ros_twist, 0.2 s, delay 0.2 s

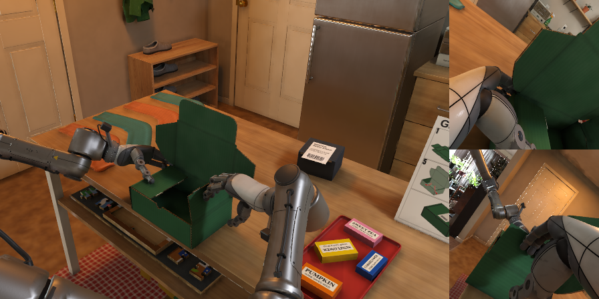R 629 -163 111, 0 58 -82, 0 82 58, 64, tips 12 11 134, 25 91 136, 6 91 136, -11 92 132. L 679 85 79, 6 -95 -32, -97 -14 21, 101, tips 9 7 133, 24 -111 135, 6 -111 135, -11 -111 131. Base. Camera 65 -634 700, 67 55 -50, 65 -76 3

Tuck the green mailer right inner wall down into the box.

right_twist: {linear: {x: 0.001, y: 0.094, z: -0.088}, angular: {x: -0.36, y: -0.01, z: 0.00}}
right_gripper: {position: 0.064}
right_thumb: {thumb_x: 0.000, thumb_y: 0.000, thumb_z: 0.000}
right_index: {index_x: 0.000, index_y: 0.000, index_z: 0.000}
right_middle: {middle_x: 0.000, middle_y: 0.000, middle_z: 0.000}
right_ring: {ring_x: 0.000, ring_y: 0.000, ring_z: 0.000}
left_twist: {linear: {x: 0.000, y: 0.000, z: 0.000}, angular: {x: 0.00, y: 0.00, z: 0.00}}
left_gripper: {position: 0.098}
left_thumb: {thumb_x: 0.000, thumb_y: 0.000, thumb_z: 0.000}
left_index: {index_x: 0.000, index_y: 0.000, index_z: 0.000}
left_middle: {middle_x: 0.000, middle_y: 0.000, middle_z: 0.000}
left_ring: {ring_x: 0.000, ring_y: 0.000, ring_z: 0.000}
cmd_vel: {linear: {x: 0.000, y: 0.000}, angular: {z: 0.00}}
